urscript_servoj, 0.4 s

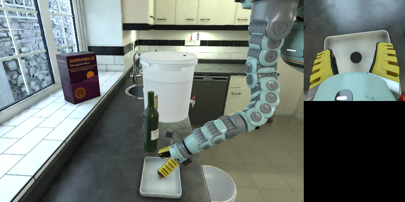R joints -7 -1 -21 19 114 9 29, 610 169 73, 77 3 -64, 4 -100 0, 70. Torso joints 853. Camera 612 710 565, 6 -92 -39, -100 -7 0
servoj([-0.1145, -0.0241, -0.3620, 0.3335, 1.9921, 0.1640, 0.5086])
rq_move(50)
set_torso([0.853])

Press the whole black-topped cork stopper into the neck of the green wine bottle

servoj([-0.0721, 0.0060, -0.3059, 0.2689, 1.8211, 0.1401, 0.8307])
rq_move(115)
